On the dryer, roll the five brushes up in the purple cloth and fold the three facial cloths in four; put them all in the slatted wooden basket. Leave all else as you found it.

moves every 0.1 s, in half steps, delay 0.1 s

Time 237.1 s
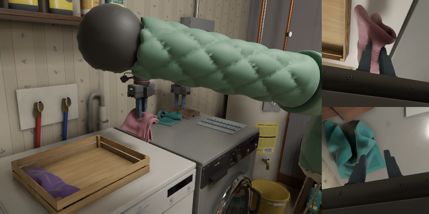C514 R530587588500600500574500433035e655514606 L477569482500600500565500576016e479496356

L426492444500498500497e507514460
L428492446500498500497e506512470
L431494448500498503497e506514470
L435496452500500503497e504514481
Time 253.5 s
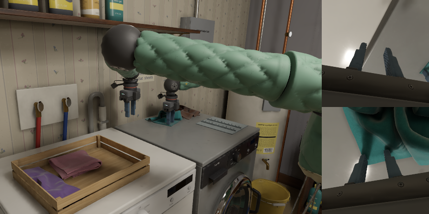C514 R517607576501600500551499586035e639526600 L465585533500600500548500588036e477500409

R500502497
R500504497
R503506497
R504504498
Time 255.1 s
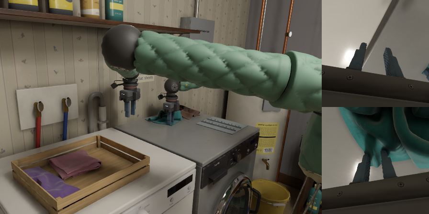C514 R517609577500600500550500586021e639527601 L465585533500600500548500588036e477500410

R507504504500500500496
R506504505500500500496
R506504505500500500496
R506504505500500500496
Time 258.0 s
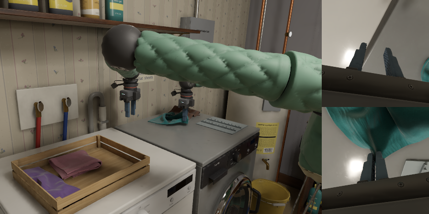C514 R539601571500600500543500590004e659523607 L465585533500600500548500588036e477500410

R522498491
R510498495
R501498499
hold
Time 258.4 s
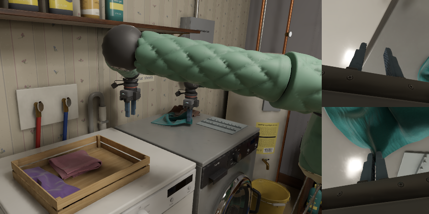C514 R542601569500600500543500590004e661522608 L465585533500600500548500588036e477500410

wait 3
R501496499
hold
hold
L516502529e509508549
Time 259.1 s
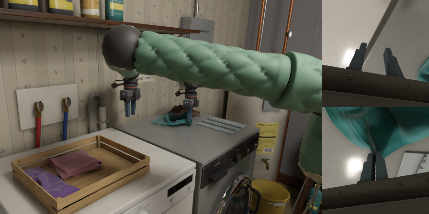C514 R542601569500600500543500590004e661522608 L465585533500600500548500588036e477500410

R503496497 L531506560500502500500
L543510577501504501500
L540512574501504501500
L539510567e522520587
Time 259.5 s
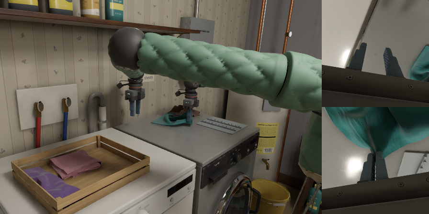C514 R542602569500600500543500590004e661522608 L472588547500600500549500587036e480502423

R500496497 L539510564500502500500
L539510561
L538514558
L537514554e526530571
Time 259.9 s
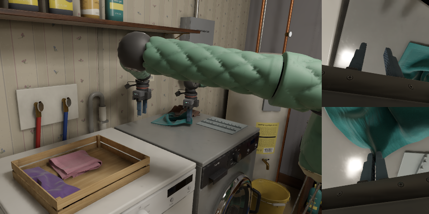C514 R542601569500600500543500590004e661522607 L479591560500600499550501587036e484504436

L538516553e529526571
L538518553e532526574
L537516551
L537518548
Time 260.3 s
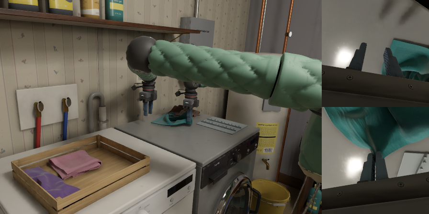C514 R542601569500600500543500590004e661522607 L487595572500600500550501587036e489506448

L534520543
L531522534
L523524528
L520524522
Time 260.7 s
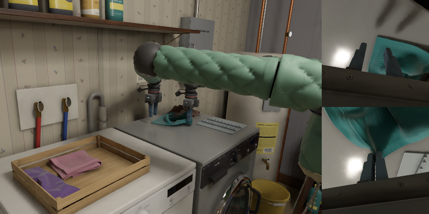C514 R542601569500600500543500590004e661522607 L493600580500600500550500587036e493511456

L516528515e522532538
L514530511e521532536
L510530507e518534531
L504518501
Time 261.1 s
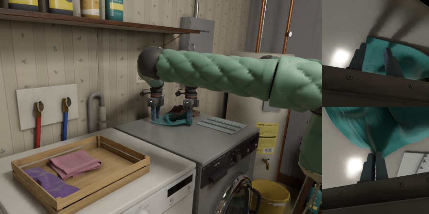C514 R542601569500600500543500590004e661521607 L496606583500600500550500587036e496514460

hold
L500496497
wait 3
L500496497
L498496496
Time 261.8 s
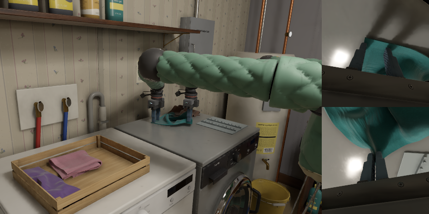C514 R542601569500600500543500590004e661521607 L496607583500600500550500587036e496515461

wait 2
L501496496
hold
L500498497
L501500499
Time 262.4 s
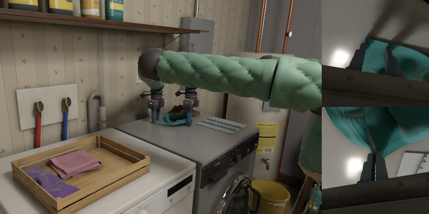C514 R542601569500600500543500590004e661521607 L496607583500600500550500587036e496515460

L501504499
L501504499
L500504497
L500504497
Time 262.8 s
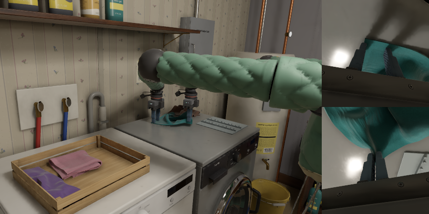C514 R542601569500600500543500590004e661521607 L496608583500600500550500587036e496515461

L500504497
hold
L501502499500500500496
L501504499
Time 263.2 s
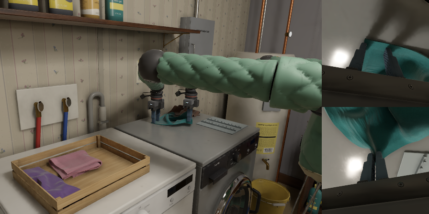C514 R542601569500600500543500590004e661522607 L496609583500600500550500587036e496516461

L503504500
L504502501500500500496
hold
L504504501500500500496
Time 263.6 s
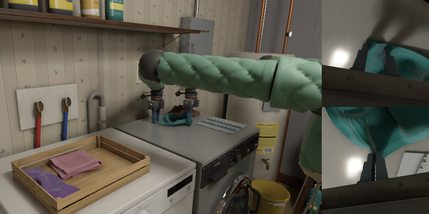C514 R542601569500600500543500590004e660522607 L496609584500600500550500587028e496516461

L504504501
L504502501500500500496
L504502501
L504502501500500500496
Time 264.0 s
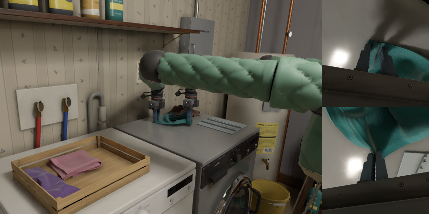C514 R542601569500600500543500590004e660522607 L497609585500600500550500587020e497516462

L504502501
L504504501500502500496
L504502501
L504502501500500500497
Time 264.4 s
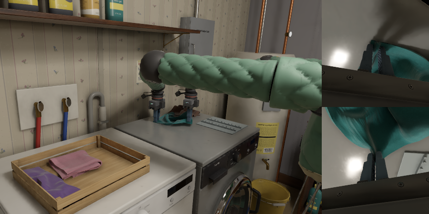C514 R542601569500600500543500590004e660522607 L497609586500600500551500586012e497517463

hold
L503502500500500500497
L501502501
hold
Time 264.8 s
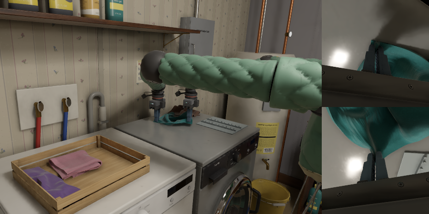C514 R542601569500600500543500590004e661522607 L498609586500600500551500586004e498517464

L501502499
L503502497500500500497
hold
hold
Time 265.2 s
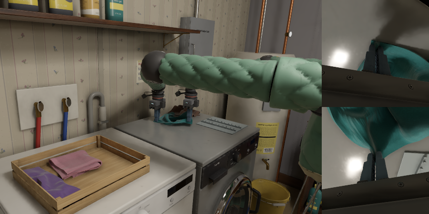C514 R542601569500600500543500590004e660522607 L498609587500600500551501586004e498517464

R501494496 L500486494501498499506
R503490494 L500470492503496500500
R505486491 L497458489503496500500
R508482488500498500500 L498456484500494500500
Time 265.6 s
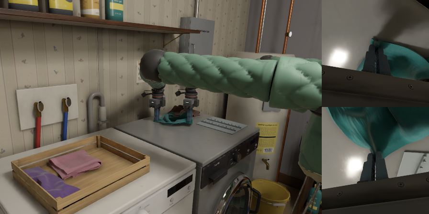C514 R543600569500600500543500590004e661521608 L498605586500600501549499587004e497514462

R509478484 L498456479500492500500
R509474479500496500500 L501454473500490500500e495486490
R512468470500492500500 L500452462500488500500e489480479
R513462463500488500500 L500452450500486500500e485476472
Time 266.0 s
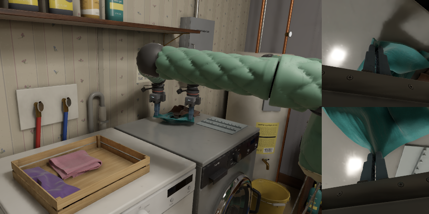C514 R545596565500600500540500592004e662519608 L497596581500600501543500590004e494508456

R516456457500488500500 L503452442500484500500e481480462
R516452451500486500500 L504454435499482499500e480478457
R517452450501484499500 L505454433500482497500e479482453
R517454450500484497500 L505454433499482499500e482478452
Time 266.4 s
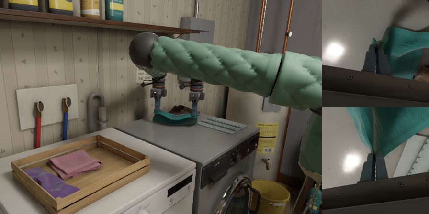C514 R548587556500600500531500595004e662515608 L498587569500600501532499595004e488501445

R517456450499486499500 L505456433500484500500e483478457
R514458453500486500500 L507462438500486500500
R513462454500488500500 L505462442500488500500
R513464454500490500500 L507464443499488499500
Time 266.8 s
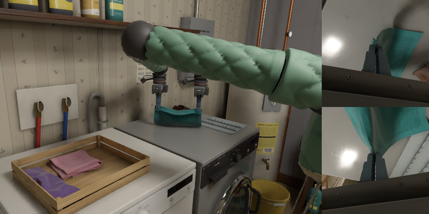C514 R551579547500600500522500598004e661510607 L499579556499600501523499597004e485494433

R511466456499490499500 L507464443499488499500
R510466457500490500500 L508468445500490500500
R510468454500490500500 L508468442500490500500
R511468456500490500500 L507468443500490500500e493484461
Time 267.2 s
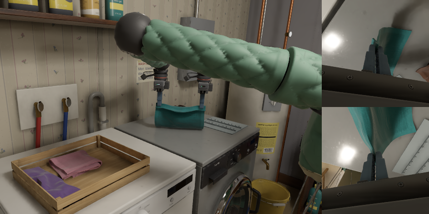C514 R553572538500600500515500599004e659507606 L500573545500600501515499599004e482490421

R511470456499490499500 L507468443499490499500
R511470456500490500500 L510470446499490499500
R510470457500490500500 L510470446500492500500
R509470459500492500500 L511472447500492500500
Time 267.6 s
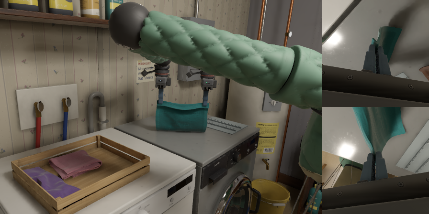C514 R555567530500600500509500600004e655505605 L502567534500600501509499600004e481486411

R510472460500492500500e481486493 L510472449500492500500
R510472463500492500500 L508472450500492500500
R510472463500492500500 L510472452500494500500
R510474463499494499500 L510474454499494499500e499492472
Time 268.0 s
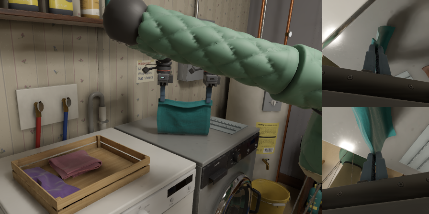C514 R557561522500600500503500600004e652501603 L503562524500600501504499600004e480483400

R510476466500494500500 L509476459499494499500
R509476470500494500500 L509476462500494500500
R510476471 L512476461500494500500
R510476471500496500500 L509476462500494500500
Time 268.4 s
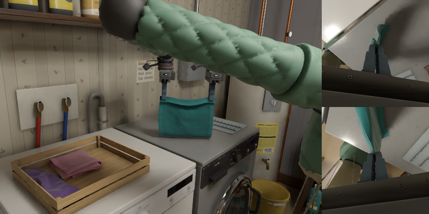C514 R558557515501600500500500600004e649498602 L505558515500600501500499600004e480481392

R509478470500494500500 L509476462
R508478471 L509476464500496500500
R508478474500496500500 L509478467500496500500
R509478476500496500500 L509480470499496501500
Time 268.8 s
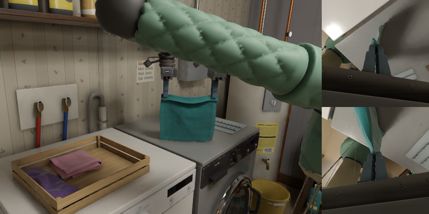C514 R559553510501600500497500600004e646495600 L506553508500600501497499600004e480480385

R511480477 L509480470497496500500e501496484
R509482479 L509480473500496500500e502494486
R507488487499498501500 L508486483
hold
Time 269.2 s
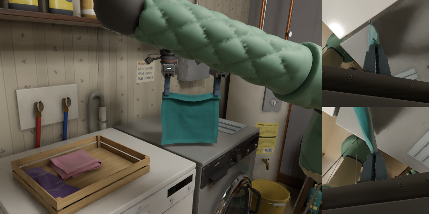C514 R560550505500600500496500600004e644493599 L507550503500600501495499600004e481478379

L503498500
hold
hold
hold
